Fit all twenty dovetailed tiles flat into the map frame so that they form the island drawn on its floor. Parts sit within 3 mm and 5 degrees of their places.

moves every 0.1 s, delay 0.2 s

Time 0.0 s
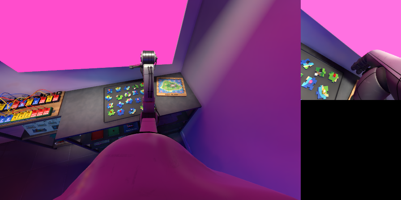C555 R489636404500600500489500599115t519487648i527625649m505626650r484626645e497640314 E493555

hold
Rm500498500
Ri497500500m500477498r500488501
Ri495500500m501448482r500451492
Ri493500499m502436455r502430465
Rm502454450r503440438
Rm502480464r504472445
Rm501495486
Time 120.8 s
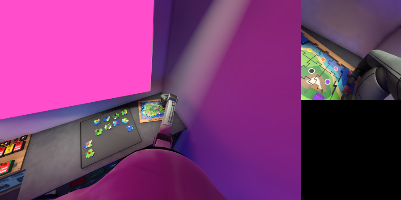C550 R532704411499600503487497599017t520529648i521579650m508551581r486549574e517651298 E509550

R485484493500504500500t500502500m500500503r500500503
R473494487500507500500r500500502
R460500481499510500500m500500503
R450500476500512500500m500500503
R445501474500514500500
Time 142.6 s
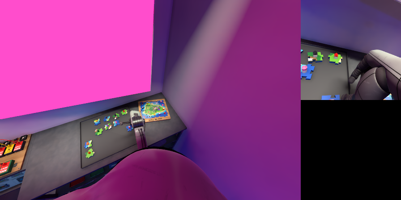C550 R456698355476597503499497600017t520531649i520582650m508552589r486548580e501668243 E509550

R464502465500500497500
R464503466500500497500
R463502467499499497500
R462502467499499496500
R460503468499500496500
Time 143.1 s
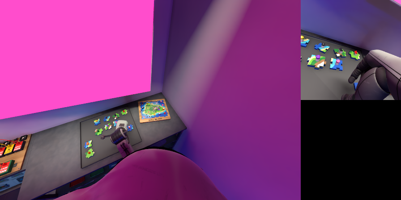C550 R436699335483599504500496600017t520531649i520582650m508552589r486548580e504668240 E509550

R458503468499500496500
R454503467500500496500
R450503466500500496500
R448502466499500496500
R447501467499500495500
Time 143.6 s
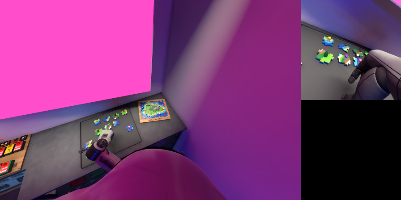C550 R412700317492600505500495600017t520531649i520582650m508552589r486548580e494667247 E509550

R452501472499500496500
R461501479499500497500
R476500487499500498500
R488499494
hold
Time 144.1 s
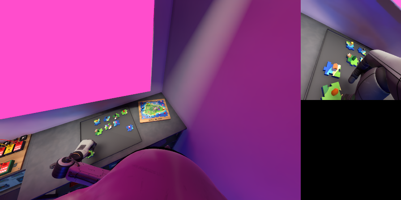C550 R388701302500600504501496600017t520531649i520582650m508552589r486548580e473664250 E509550

R500500500
R500500500500500500500
hold
R500501501t500501500i500497500
R500507501t500505500i501494500
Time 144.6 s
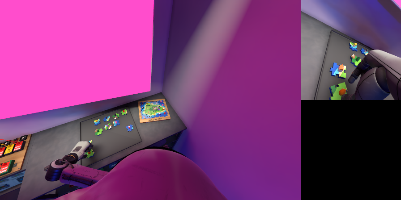C550 R385701301500600504501496600017t520531649i520582650m508552590r486548580e472663250 E509550

R500514501i501494500
R500515500t500504500i501494500
R500513500t499504500i500494500
R500508500i500494500
Rt500504500i501494500
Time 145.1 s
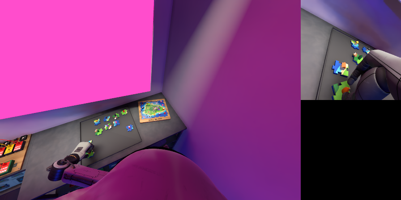C550 R385706301500600504501496600009t520536649i521575650m508552590r486548580e472664250 E509550

R500500500t500504500i501494500
Rt500502499i500497499
Rt501506498i501494497m500500498r500500499
Rt501510497i501490496m500499496r500500496
Rt502512497i502489496
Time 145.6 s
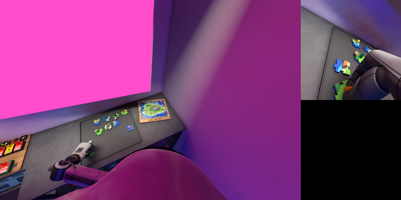C550 R385708301500600504501496600003t519538649i521569651m508552590r486548580e473664250 E509550

Rm500500496r500500496
Rm500500496r500500497
Rt501511497m500500496r500500497
R500499500m500500496r500501497
R500497500
